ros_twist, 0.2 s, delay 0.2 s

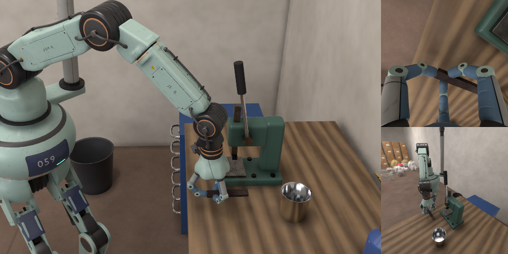R 556 226 49, 4 4 -100, 72 69 5, 22, tips 0 -23 130, 15 7 130, -16 7 132. Camera 1106 -455 825, -58 62 -53, 73 68 0

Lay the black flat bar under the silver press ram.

twist: {linear: {x: -0.166, y: 0.166, z: -0.007}, angular: {x: 0.10, y: -0.09, z: 0.03}}
gripper: {position: 0.007}
thumb: {thumb_x: 0.000, thumb_y: 0.000, thumb_z: 0.000}
index: {index_x: 0.000, index_y: 0.000, index_z: 0.000}
middle: {middle_x: 0.005, middle_y: 0.005, middle_z: -0.005}
